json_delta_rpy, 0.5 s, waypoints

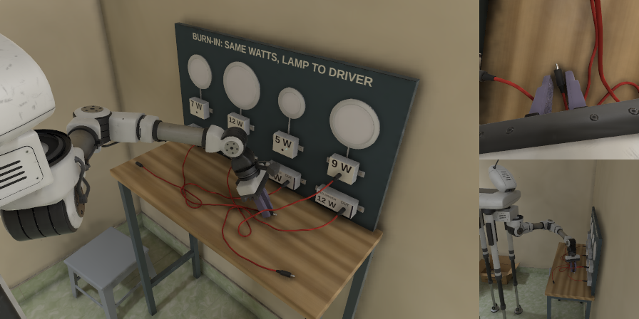R 731 -100 15, 16 -41 -90, -93 -37 0, 20. Base. Camera 117 -538 680, 63 55 -55, 66 -75 0

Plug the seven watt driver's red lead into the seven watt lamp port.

{"arm": {"position": {"x": 0.0, "y": -0.1, "z": -1.0}, "rotation": {"roll": 0.0, "pitch": 0.2, "yaw": 0.0}, "grip": 0.00}}
